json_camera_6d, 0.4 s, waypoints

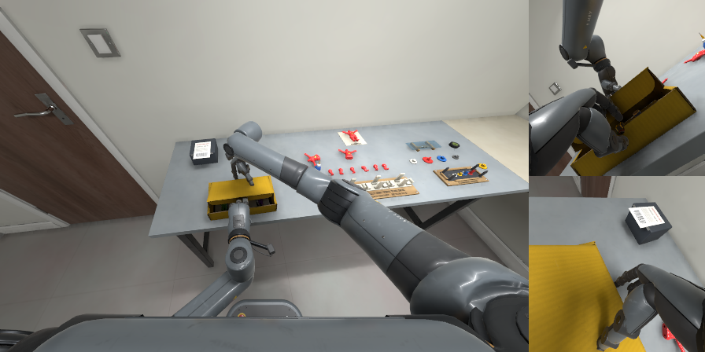R -86 14 736, 21 87 45, -60 -24 76, 61, tips 15 -9 123, 28 95 126, 6 44 75, -13 40 67. L -78 126 656, -10 4 99, 12 99 -2, 16, tips 17 -24 124, 26 -69 125, 6 -44 75, -13 -40 66. Base. Head 0 50. Camera 646, 0 -64 -77
{"right": {"position": [-0.086, 0.014, 0.736], "rotation": [-0.767, 0.432, -0.474, -0.605, -0.241, 0.759], "gripper": 0.061, "thumb": [0.015, -0.009, 0.123], "index": [0.028, 0.095, 0.126], "middle": [0.006, 0.044, 0.075], "ring": [-0.013, 0.040, 0.067]}, "left": {"position": [-0.078, 0.126, 0.656], "rotation": [0.988, -0.112, 0.106, 0.115, 0.993, -0.025], "gripper": 0.016, "thumb": [0.017, -0.024, 0.124], "index": [0.026, -0.069, 0.125], "middle": [0.006, -0.044, 0.075], "ring": [-0.013, -0.040, 0.066]}, "base": [0.000, 0.000, 0.000], "head": [0.002, 0.874]}

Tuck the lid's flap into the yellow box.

{"right": {"position": [-0.082, 0.026, 0.741], "rotation": [-0.764, 0.419, -0.490, -0.637, -0.370, 0.676], "gripper": 0.059, "thumb": [0.018, -0.005, 0.124], "index": [0.028, 0.098, 0.125], "middle": [0.006, 0.044, 0.075], "ring": [-0.013, 0.040, 0.067]}, "left": {"position": [-0.074, 0.133, 0.639], "rotation": [0.988, -0.120, 0.100, 0.126, 0.990, -0.060], "gripper": 0.019, "thumb": [0.017, -0.024, 0.124], "index": [0.027, -0.076, 0.126], "middle": [0.006, -0.044, 0.075], "ring": [-0.013, -0.040, 0.067]}, "base": [0.000, 0.000, 0.000], "head": [0.011, 0.874]}
